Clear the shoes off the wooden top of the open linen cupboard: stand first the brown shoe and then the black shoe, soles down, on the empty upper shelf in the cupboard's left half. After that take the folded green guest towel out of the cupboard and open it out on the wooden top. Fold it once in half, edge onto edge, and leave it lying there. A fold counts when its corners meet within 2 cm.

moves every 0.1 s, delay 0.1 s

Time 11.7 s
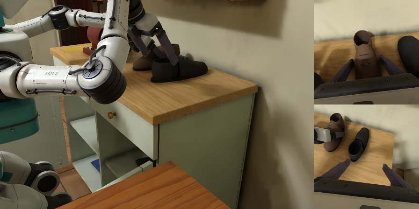C524 R505566487542582539568500427128e473554400 L506589566557567548564501423102e400543568

L500500500500500499460
L500500500500500500460
L500500501500500500460
hold
L500500500500500500464
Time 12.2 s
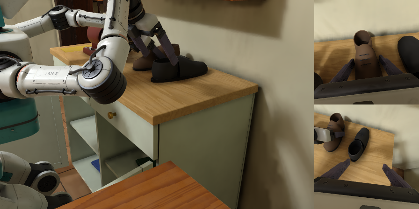C524 R505565487542582539568500427128e473554400 L505589567557567548564500423089e400543568

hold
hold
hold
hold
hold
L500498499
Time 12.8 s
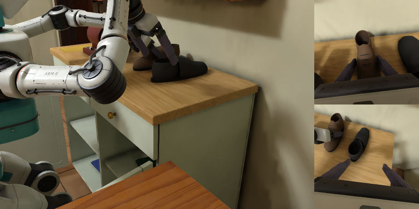C524 R505565487542582539568500427128e473554400 L505589567557567548564500423080e400543568

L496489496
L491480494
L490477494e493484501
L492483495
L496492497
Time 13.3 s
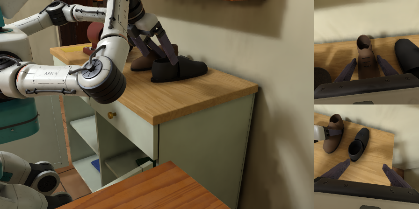C524 R505565487542582539568500427128e473554400 L502580564557567548564500423081e397538568

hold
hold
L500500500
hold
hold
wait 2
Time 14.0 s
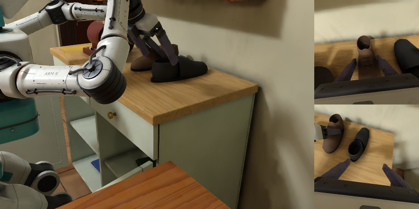C524 R505566487542582539568500427128e473554400 L502580564557567548564500423067e397537568

hold
L504506503500500500527
L508510506500500500540
L509517507499500501540
L508523506499500501540
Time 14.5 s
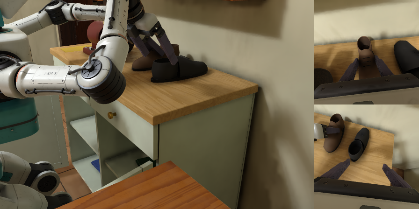C524 R505565487542582539568500427128e472554400 L504580565558565548564500423064e398539567

L507529505499500502540
L505517504500500500460
L501507501500500500460
L500503501500500500460
L500501500500500500460
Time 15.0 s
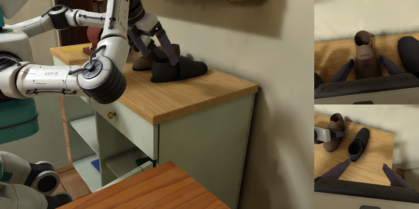C524 R505565487542582539568500427128e473554400 L506589567557567548564500423101e400543568

L500500500500500500460
L500499500500500500490
L500499500500500500490
L500499500500500500490
L500499500500500500490
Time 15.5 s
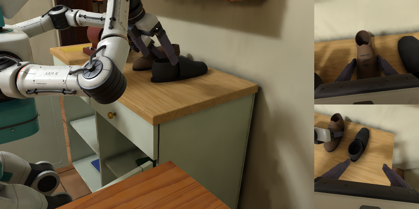C524 R505566487542582539568500427128e473554400 L506589567557567548564500423081e400543568

L500499500500500500490
L500499500500500500490
L500499500500500500490
L500499500500500500490
L500499500500500500490
L500499499500500500490
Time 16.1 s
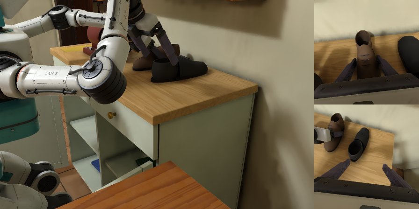C524 R505566487542582539568500427128e473554400 L506589567557567547564500423080e400543568

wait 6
L499498500
hold
hold
hold
L495489496
L490479493
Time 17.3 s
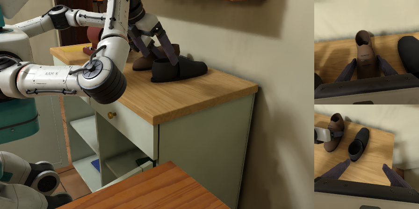C524 R505566488542582539568500427128e473554400 L505588566557567548564500423079e399542568

L490477493
L492482495
L495489497
hold
hold
